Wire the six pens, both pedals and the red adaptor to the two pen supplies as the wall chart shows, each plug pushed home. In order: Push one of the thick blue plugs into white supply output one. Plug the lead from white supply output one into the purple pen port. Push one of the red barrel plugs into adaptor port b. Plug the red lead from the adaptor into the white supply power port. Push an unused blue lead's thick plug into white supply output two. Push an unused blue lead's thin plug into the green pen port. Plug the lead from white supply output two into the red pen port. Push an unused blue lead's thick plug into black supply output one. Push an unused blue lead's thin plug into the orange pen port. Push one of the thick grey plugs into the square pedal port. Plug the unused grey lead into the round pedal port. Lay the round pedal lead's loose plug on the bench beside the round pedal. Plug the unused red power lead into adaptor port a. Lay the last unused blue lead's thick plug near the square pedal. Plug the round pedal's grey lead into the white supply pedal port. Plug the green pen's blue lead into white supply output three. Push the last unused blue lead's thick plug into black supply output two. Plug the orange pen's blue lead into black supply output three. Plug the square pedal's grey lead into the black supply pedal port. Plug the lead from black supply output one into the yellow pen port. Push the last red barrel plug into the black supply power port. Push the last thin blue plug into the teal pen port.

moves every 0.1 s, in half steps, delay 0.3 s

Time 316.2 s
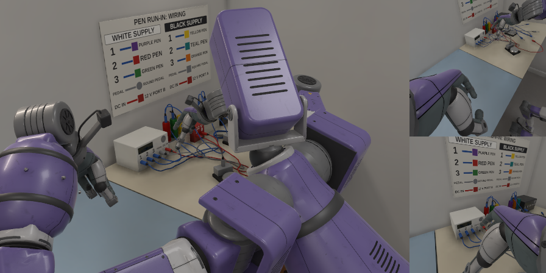C524 R472620526442581503488487598072t515488623i515606624m506544574r490540566e570593533 L450603408543590491533475409015t517474607i517432608m506456574r490460566e444597329

B501492500
B502488500
B503484500
B503481500
B503477500
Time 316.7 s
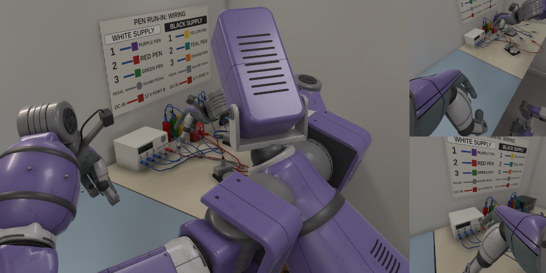C524 R474620528442581504488487598072t515488623i515606624m506544574r490540566e572593535 L452603410543590491533476409015t517474607i517432608m506456574r490460566e446597331

B503475500
B504472501
B505469501
B505466501
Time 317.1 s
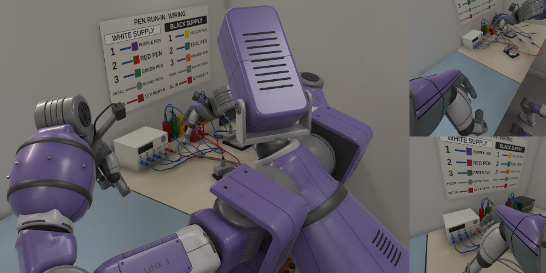C524 R478620536442581503488487598072t515488623i515606624m506544574r490540566e576593543 L456603418543590491533475409015t517474607i517432608m506456574r490460566e450597339

B505464500
B505462500
B506462500
B506461501
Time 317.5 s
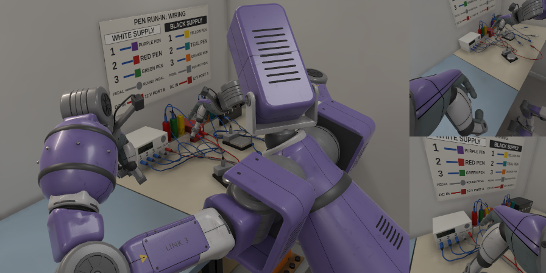C524 R484620548442581503487487598072t515488623i515606624m506544574r490540566e583593556 L463603430543590491533475409015t517474607i517432608m506456574r490460566e457597351

B506460501
R500500500 B506460500
B506460500
B506460500
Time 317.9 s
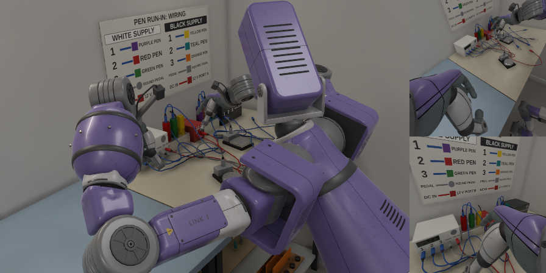C524 R492620562442581503487487598072t515488623i515606624m506544574r490540566e590593570 L471603444543590491533475409015t517474607i517432608m506456574r490460566e465597366

B505460501
B505462501
B505464501
B505466500
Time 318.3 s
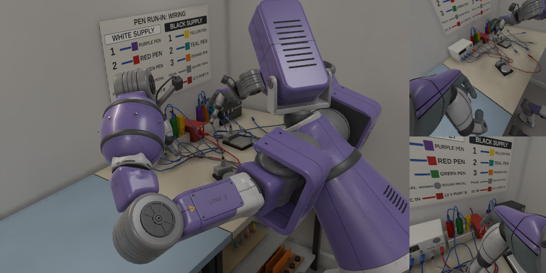C524 R500620577442581503487487598072t515488623i515606624m506544574r490540566e599593585 L479603459543590491533475409015t517474607i517432608m506456574r490460566e473597380

B505468500
B504470500
B504474500
B503477500
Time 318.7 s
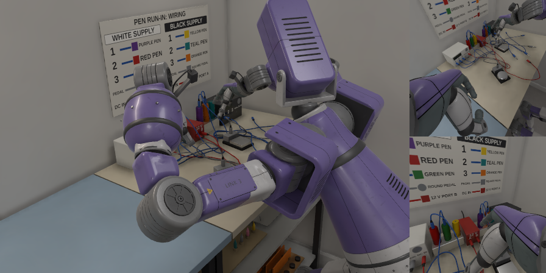C524 R507620590442581503487487598072t515488623i515606624m506544574r490540566e605593598 L486603472543590491534475409015t517474607i517432608m506456574r490460566e480597393

B503480500
B503483501
B502487501
B501491500
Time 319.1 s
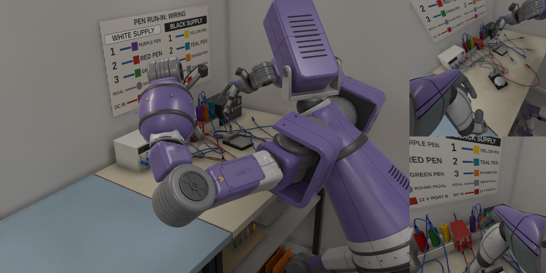C524 R512620599442581503487487598072t515488623i515606624m506544574r490540566e610593607 L491603481543590491534475409015t517474607i517432608m506456574r490460566e485597402

B501495500
hold
hold
hold
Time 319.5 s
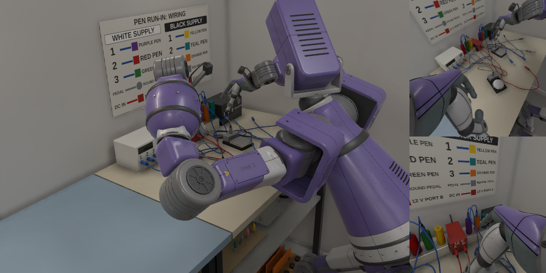C524 R514620602442581503487487598072t515488623i515606624m506544574r490540566e612593610 L493603484543590491534475409015t517474607i517432608m506456574r490460566e487597405

hold
hold
hold
hold
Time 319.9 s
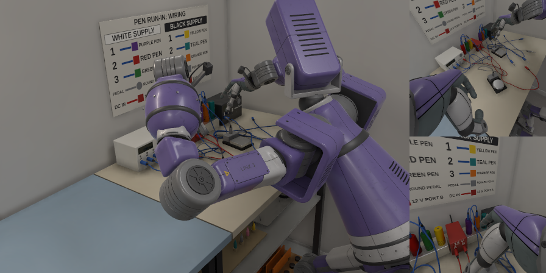C524 R514620602442581503487487598072t515488623i515606624m506544574r490540566e612593610 L493603484543590491534475409015t517474607i517432608m506456574r490460566e487597405

R525512489500480496500t500503501i500490502
R548526480499460492500t500509502i500485502
R554530478499450490500t500511501i500484496
R540526477501446490500t500512500i500488491
R528524481501446490500t499509497i500489484
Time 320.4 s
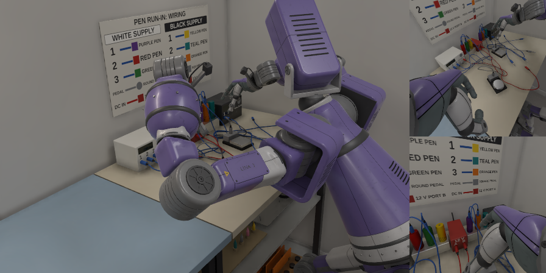C524 R518623600444583495474488596064t516491624i515596625m506544574r490540566e620595609 L493603484543590492534475409015t517474607i517432608m506456574r490460566e487597405

R522524483501446490500t499509492i501489487
R522522483501446490500t500512484i501490492
R520524484503446492500t501510485i502490497
R518522486505448491500t501511490i501494500
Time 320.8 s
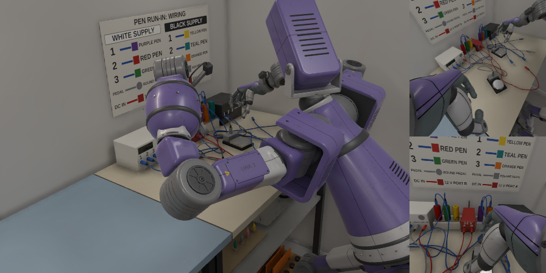C524 R526628595456587477439490579040t515506622i515578610m506544574r490540566e635600605 L493603484543590492534475409015t517474607i517432608m506456574r490460566e487597405

R518524486505448491500t501511496i501495500
R516524486505446493500t501510499i500497500
R514526486507446493500t500500499i500497499
R514530486509446493500t500505498i501491496m500500498r500501498
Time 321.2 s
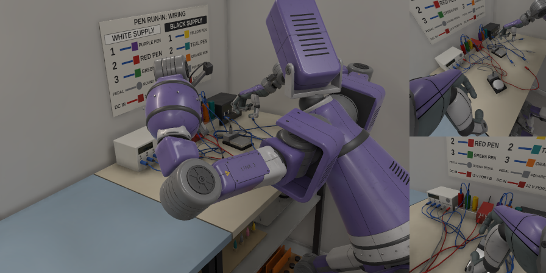C524 R531633591473590466413493550021t516520607i517569608m506544574r490540566e639602603 L493603484543590492534475409015t517474607i517432608m506456574r490460566e487597405

R514532486509446493500t500499500i500499500m500499500r500501500
R514532486509446495500t501503500m500500501e479496511
R514536486509446495500i500501501m500500501r500500501e475496513
R513540486510446497500i500502501m500500501r500499500e471498513
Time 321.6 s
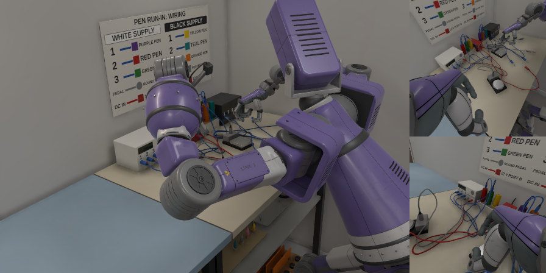C524 R534639588491593464401496514012t517526606i518562606m506544573r490541565e637603604 L493603484543590492534475409015t517474607i517432608m506456574r490460566e487597405

R512546484510448497500t500501500
R516558482508456499500
R518566478506466499500
R514548484504480500500
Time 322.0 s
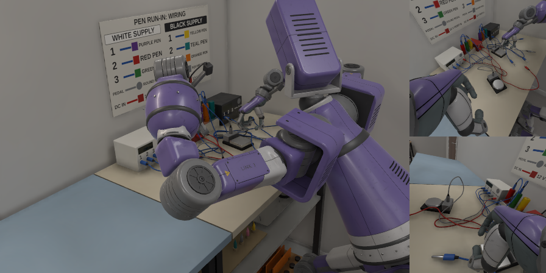C524 R538648586507595470403499475013t517527606i518566608m506543574r490540566e631603607 L493603484543590491534475409015t517474607i517432608m506456574r490460566e487597405

hold
hold
hold
R506514483500498500500
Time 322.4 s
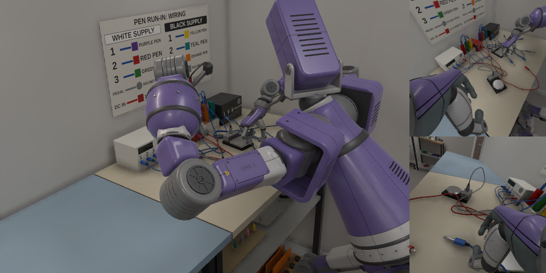C524 R541657583511596475409500459013t517527606i518567608m506543575r490540566e630605608 L493603484543590491534475409015t517474607i517432608m506456574r490460566e487597405

R512530466
R514536464
R509532477
R505528487
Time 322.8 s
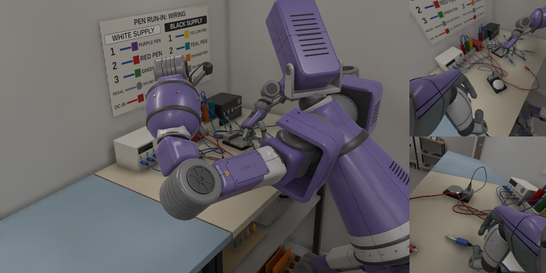C524 R542660579512596475409500459013t517527606i518567608m506543575r490540566e630605607 L493603484543590491534475409015t517474607i517432608m506456574r490460566e487597405

R503522492
R502518496
R502514498
hold
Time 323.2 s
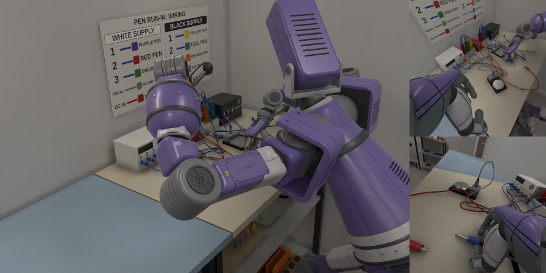C524 R543666576511596475409500459013t517527606i518567608m506543575r490540566e631607607 L493603484543590491534475409015t517474607i517432608m506456574r490460566e487597405

hold
Rt500502501i500497500
Rt500505500i500495500
hold
R500502500i501495500
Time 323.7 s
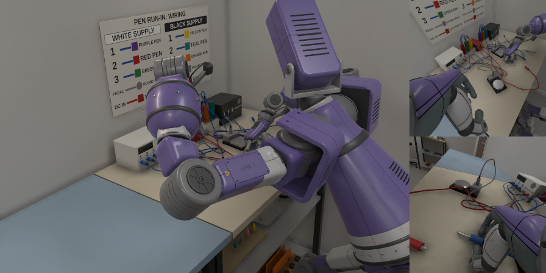C524 R543667576511596475409500459012t518527606i518566608m506543575r490540566e631607607 L493603484543590492534475409015t517474607i517432608m506456574r490460566e487597405

Rt500502501i501495501
hold
Rt500502500i500495500
R500504500t500502498i500496497m500500499
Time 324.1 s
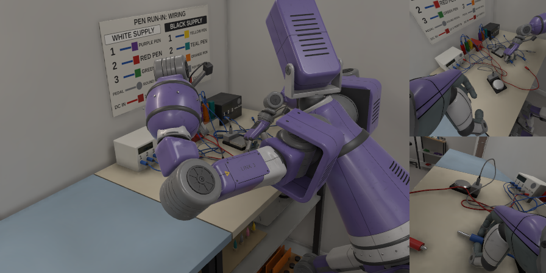C524 R543667576511596475409500459004t518532606i519560608m506543575r490540566e631607607 L493603484543590491534475409015t517474607i517432608m506456574r490460566e487597405

Rt501511494i502489493m500500497r500501498
Rt502519489i504484488r500500497
Rt502519489i504483488m500500497r500500497
Rt501516492i503484491m500500497r500500497
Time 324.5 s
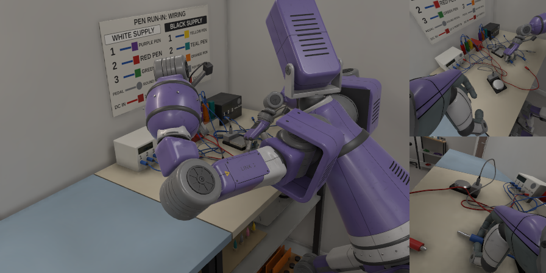C524 R543667576511596475409500459002t518533605i519557607m507543573r490540565e631607607 L493603484543590492534475409015t517474607i517432608m506456574r490460566e487597405

Rt501513494i502486493m500500497r500500497
Rt501511496i502488495m500500497r500500497
Rt502513493i502486492m500500497r500500497
Rt503515492i501484490m500500497r500501497
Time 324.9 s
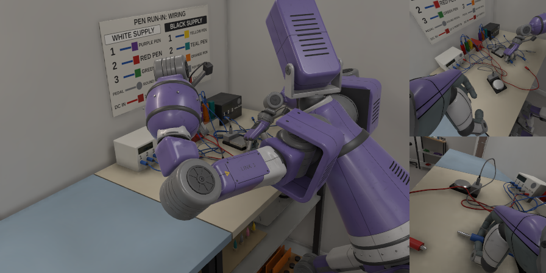C524 R543667576511596475409500459000t517535605i520557607m507544569r490540561e631607607 L493603484543590491534475409015t517474607i517432608m506456574r490460566e487597405

Rt503517490i501482488m500500497
Rt503518490m500500497r500501498
R500500502t503519489i505481487m500501498r500501498
R502490500i504481487m500501498
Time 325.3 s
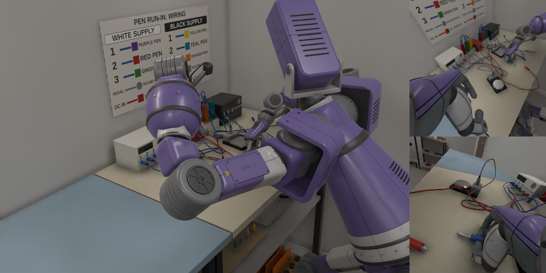C524 R543667575511596475409500459000t518535605i519557607m507544566r490541558e631607607 L493603484543590492534475409015t517474607i517432608m506456574r490460566e487597405

R502478500m500501499r500501499
R500462500t502515492i503484490m500501499r500501499
R503452506500504500500t501511495i502488493m500501498
R511452525502520498500t501508497i502491495r499501499
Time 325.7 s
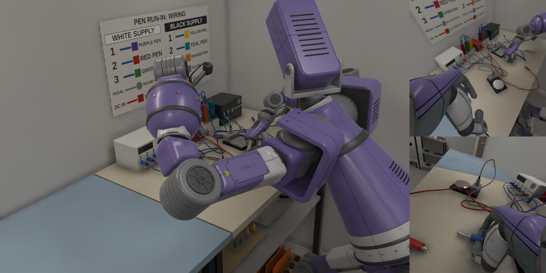C524 R543665576511596475409500459001t518535605i519557607m507545563r490542556e631607607 L493603484543590491534475409015t517474607i517432608m506456574r490460566e487597405

R523458546502536496500m500500499
R531470557499542494500m500500501
R531480559499546494500t503511495i500488493r500500501
R527488555499546494500t503513493i501486492
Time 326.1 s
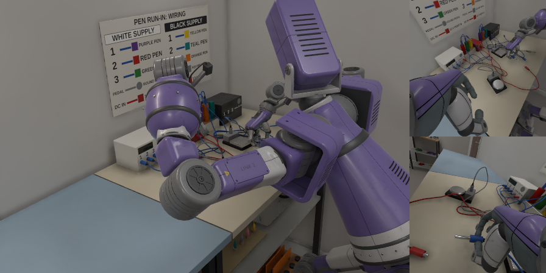C524 R546656580509596474404502471002t517535606i521557608m507546561r489544555e637605604 L493603484543590492534475409015t517474607i517432608m506456574r490460566e487597405

R526490551499546494500t502508496i501490495
R524492550497546494500i502491495
R519494546497546494500
R516496547497548492500
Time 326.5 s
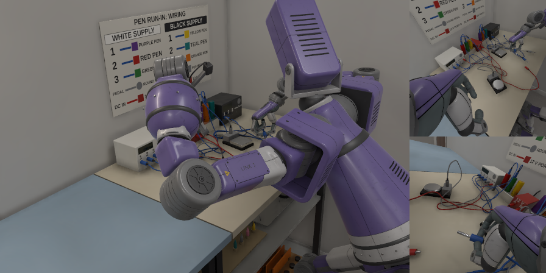C524 R551652592504596471400505504002t518534606i519557608m507546562r489544555e647605599 L493603484543590492534475409015t517474607i517432608m506456574r490460566e487597405

R513496545495548493500
R511496545495546495500
R509498543495546495500
R507500543495546493500
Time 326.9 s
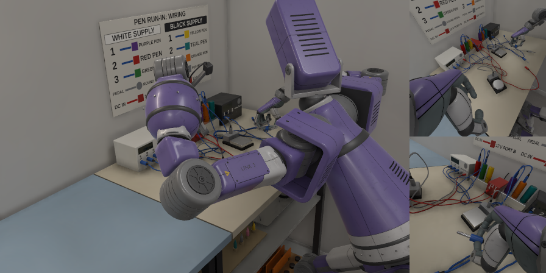C524 R555651602498595468408511537002t518534606i519557608m507546562r489544556e652605595 L493603484543590492534475409015t517474607i517432608m506456574r490460566e487597405

R505500544495546493500
R501500542493546495500
R499500540493546495500
R497502541493546495500
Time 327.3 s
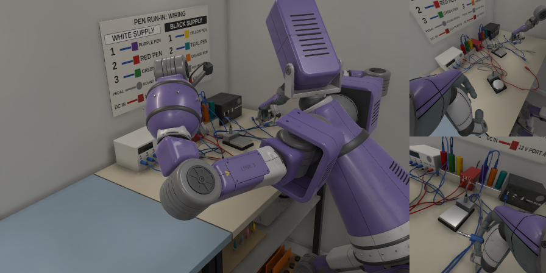C524 R556651611491594466426517565002t518534606i519557608m507546562r489544556e652605595 L493603484543590492534475409015t517474607i517432608m506456574r490460566e487597405

R493502541493548495500
R490504537492546497500
R490504537492546497500
R490504537493548495500
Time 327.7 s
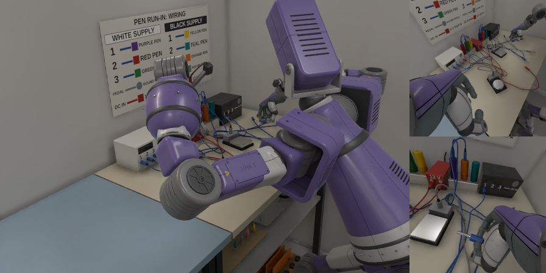C524 R555651619483592465452523584002t518534606i519557608m507546562r489544556e649605597 L493603484543590491534475409015t517474607i517432608m506456574r490460566e487597405

R486504536494548497500
R484506536492546497500t501510495i501489493
R482506534492546497500e462494521 Le502500500
R480508535492548499500t501508496i502490494e458494523
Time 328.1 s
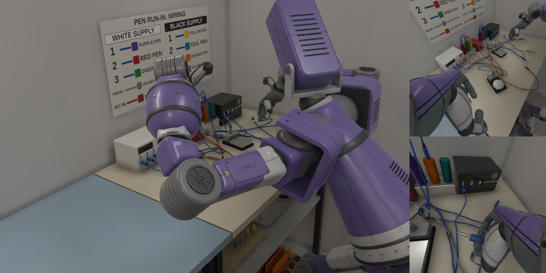C524 R552652627473591467483529594002t518534606i519557608m507546562r489544556e643605601 L493603484543590491534475409015t517474607i517432608m506456574r490460566e487597405

R480506533494546499500t501510496e460494519
R480510535494546499500t502512494i503488492e456496519
R476508535494546501500t502514493i503486491
R476510535494548501500t502516491i504484489
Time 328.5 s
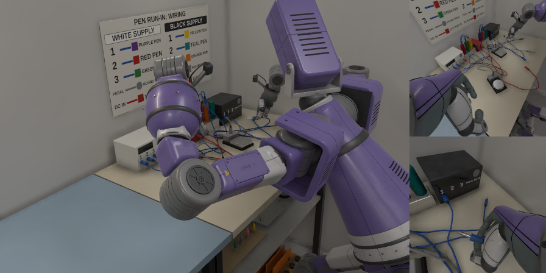C524 R548653634464589472515535592002t518534606i518557608m507546562r489544556e635604605 L493603484543590491534475409015t517474607i517432608m506456574r490460566e487597406

R474510537494548501500t502518490i504482488
R470512540494548501500t502520488i504481486
R468514538496546502500
R462518537496544502500
